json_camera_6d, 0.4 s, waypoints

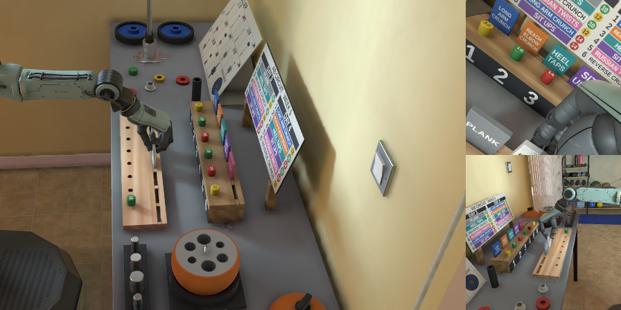R -235 -28 1842, -8 77 64, 98 -4 17, 3, tips 20 44 149, 31 65 151, 8 66 150, -14 49 74. Base. Camera 1254, 8 -77 -63
{"arm": {"position": [-0.235, -0.028, 1.842], "rotation": [-0.157, -0.639, 0.753, 0.984, -0.038, 0.173], "gripper": 0.003, "thumb": [0.020, 0.044, 0.149], "index": [0.031, 0.065, 0.151], "middle": [0.008, 0.066, 0.150], "ring": [-0.014, 0.049, 0.074]}, "base": [0.000, 0.000, 0.000]}

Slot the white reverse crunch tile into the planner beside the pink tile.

{"arm": {"position": [-0.209, -0.074, 1.807], "rotation": [-0.158, -0.641, 0.751, 0.983, -0.035, 0.178], "gripper": 0.001, "thumb": [0.022, 0.063, 0.142], "index": [0.028, 0.053, 0.146], "middle": [0.008, 0.058, 0.146], "ring": [-0.014, 0.050, 0.069]}, "base": [0.000, 0.000, 0.000]}
